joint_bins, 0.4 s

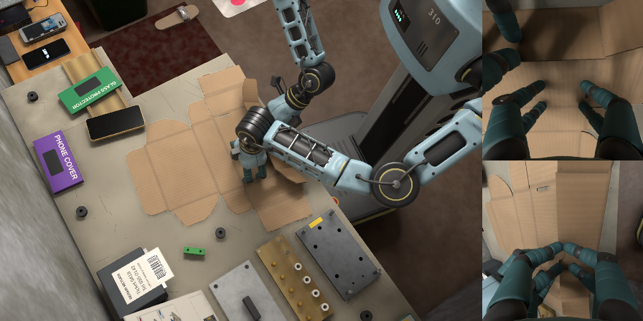R joints 99 7 -123 107 55 -64 -67, 450 14 44, 52 2 -86, -85 -3 -52, 0, tips 19 -7 128, 19 9 127, -19 17 128, -19 -6 128. L joints 65 20 -78 75 66 -86 -37, 517 78 18, 1 0 -100, 0 100 0, 50, tips 19 33 131, 19 -33 131, -19 -33 131, -19 34 132. Torso joints 703. Base. Camera 745 471 1114, -18 -35 -92, -93 35 5

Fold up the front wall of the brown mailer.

128 128 128 128 128 128 128 0 128 131 126 128 124 126 128 123 126 128 133 125 128 128 128 128 128 128 128 112 128 128 128 128 128 128 128 128 128 128 128 128 128 128 128 128
